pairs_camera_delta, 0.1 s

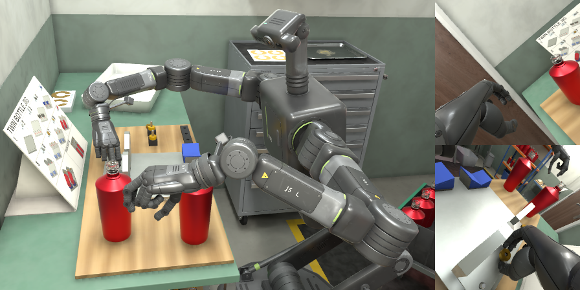R -335 57 1396, -5 89 46, 44 43 -79, 30, tips 15 25 124, 23 69 125, 6 69 125, -10 40 66, -22 39 60. L -143 128 874, -46 79 41, 89 40 23, 40, tips 15 -19 124, 24 -75 126, 7 -74 125, -10 -40 66, -21 -39 59. Base. Camera 762, 5 -89 -46

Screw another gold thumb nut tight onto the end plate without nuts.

R: position x=+0 y=+0 z=+0 rotation rx=+0.1 ry=-0.2 rz=-0.1 grip=-1 thumb thumb_x=+0 thumb_y=+0 thumb_z=+0 index index_x=+0 index_y=+0 index_z=+0 middle middle_x=+0 middle_y=+0 middle_z=+0 ring ring_x=+0 ring_y=+0 ring_z=+0 little little_x=+0 little_y=+0 little_z=+0 | L: position x=+0 y=+0 z=+0 thumb thumb_x=+0 thumb_y=+0 thumb_z=+0 index index_x=+0 index_y=+0 index_z=-1 middle middle_x=+0 middle_y=+0 middle_z=+0 ring ring_x=+0 ring_y=+0 ring_z=-1 little little_x=+1 little_y=+0 little_z=+0 | base forward=+0 left=+0 turn_left=+0.0
